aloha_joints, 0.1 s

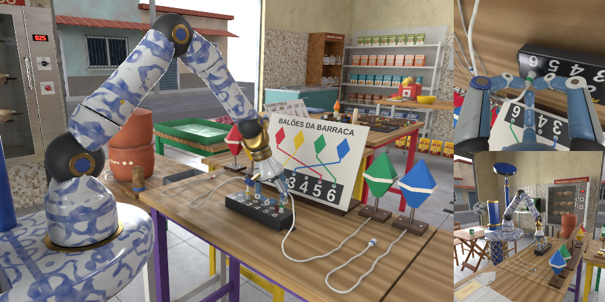R joints 9 36 -2 105 -33 27 -45, 566 -166 869, 21 -31 -93, 48 86 -18, 15, tips 0 -17 132, 13 7 131, -13 8 132. Torso joints 521. Base. Camera -177 -659 1278, 69 67 -27, 70 -72 1
[0.157, 0.637, -0.041, 1.826, -0.578, 0.467, -0.785, 0.11, 0.000, -0.017, 0.132, 0.013, 0.007, 0.131, -0.013, 0.008, 0.132, 0.521, 0.000, 0.000, 0.000]

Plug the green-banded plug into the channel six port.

[0.154, 0.608, -0.035, 1.840, -0.573, 0.484, -0.788, 0.23, 0.000, -0.025, 0.133, 0.021, 0.012, 0.133, -0.021, 0.012, 0.133, 0.522, 0.000, 0.000, 0.000]
